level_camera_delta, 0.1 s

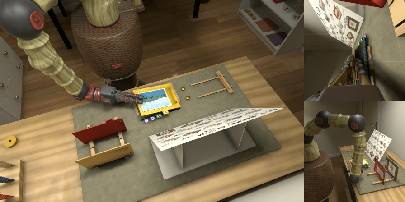R -89 770 473, 98 15 -11, -15 99 -5, 4. Base. Camera 831, -3 85 52, 100 4 0

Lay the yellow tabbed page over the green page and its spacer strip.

R500500500500499500516 B500500500
